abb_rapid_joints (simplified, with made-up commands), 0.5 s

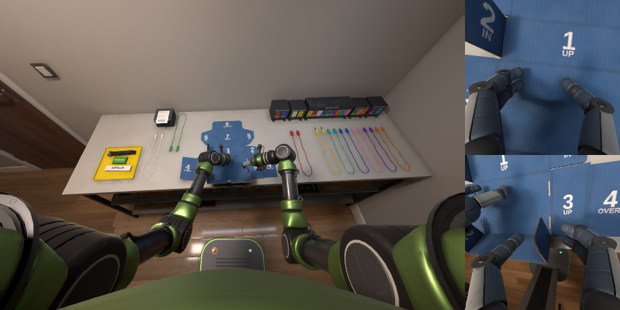R joints 1 3 97 54 -90 85, 518 -102 901, 22 25 -94, 10 -97 -23, 59, tips 0 -38 145, 12 37 146, -12 38 147. L joints -15 9 77 33 -54 86, 609 63 823, 48 10 -87, 8 -99 -7, 60, tips 0 39 146, 12 -38 147, -12 -37 147. Torso joints 704. Base. Head 0 58. Camera 94 1 1696, 53 0 -85, 0 -100 0
T_ROB_R: MoveAbsJ [0.8,2.6,97.0,54.4,-90.2,84.8], v10, fine, tool0;
T_ROB_R: g_MoveTo 59.2;
T_ROB_R: Set_thumb [0.0,-38.4,145.4];
T_ROB_R: Set_index [11.5,37.5,146.5];
T_ROB_R: Set_middle [-11.5,38.5,146.9];
T_ROB_L: MoveAbsJ [-14.6,8.8,77.3,33.2,-53.9,85.6], v10, fine, tool0;
T_ROB_L: g_MoveTo 59.8;
T_ROB_L: Set_thumb [0.0,39.2,145.6];
T_ROB_L: Set_index [11.5,-37.9,146.8];
T_ROB_L: Set_middle [-11.5,-37.5,146.6];
Set_torso [704.2];
Set_base [0.0,0.0,0.0];
Set_head [0.0,58.0];

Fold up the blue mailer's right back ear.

T_ROB_R: MoveAbsJ [2.8,15.0,79.2,54.2,-79.6,68.3], v300, fine, tool0;
T_ROB_R: g_MoveTo 60.0;
T_ROB_R: Set_thumb [0.0,-39.1,145.4];
T_ROB_R: Set_index [11.5,38.7,146.5];
T_ROB_R: Set_middle [-11.5,38.2,146.9];
T_ROB_L: MoveAbsJ [-14.4,9.4,73.7,34.7,-52.4,83.8], v30, fine, tool0;
T_ROB_L: g_MoveTo 68.6;
T_ROB_L: Set_thumb [0.0,50.3,146.4];
T_ROB_L: Set_index [11.5,-37.3,146.8];
T_ROB_L: Set_middle [-11.5,-32.5,148.5];
Set_torso [702.8];
Set_base [0.0,-0.1,0.0];
Set_head [0.1,57.9];
